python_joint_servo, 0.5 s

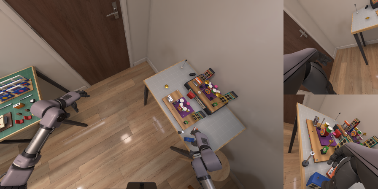R joints -50 18 119 -11 -35 39, 203 -358 894, 0 1 -100, 97 -24 0, 43, tips 15 18 125, 23 76 126, 5 76 125, -11 40 66, -27 38 59. L joints -15 50 120 47 -58 1, 419 392 1030, 0 0 -100, -93 37 0, 96, tips 15 12 123, 26 -105 124, 5 -106 125, -16 -106 122, -40 -102 103. Torso joints 780. Base. Head 0 69. Camera 216 0 1707, 36 0 -93, 0 -100 0
right.servo_j([-0.877, 0.322, 2.074, -0.198, -0.619, 0.685])
right.gripper.move(0.043)
right.move_thumb(0.015, 0.018, 0.125)
right.move_index(0.023, 0.076, 0.126)
right.move_middle(0.005, 0.076, 0.125)
right.move_ring(-0.011, 0.040, 0.066)
right.move_little(-0.027, 0.038, 0.059)
left.servo_j([-0.268, 0.869, 2.096, 0.825, -1.010, 0.012])
left.gripper.move(0.096)
left.move_thumb(0.015, 0.012, 0.123)
left.move_index(0.026, -0.105, 0.124)
left.move_middle(0.005, -0.106, 0.125)
left.move_ring(-0.016, -0.106, 0.122)
left.move_little(-0.040, -0.102, 0.103)
torso.move(0.780)
base.move(0.000, 0.000, 0.000)
head.move(0.002, 1.200)

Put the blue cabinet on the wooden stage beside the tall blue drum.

right.servo_j([-0.917, 0.362, 2.056, -0.153, -0.537, 0.619])
right.gripper.move(0.044)
right.move_thumb(0.015, 0.017, 0.125)
left.servo_j([-0.269, 0.868, 2.096, 0.823, -1.010, 0.013])
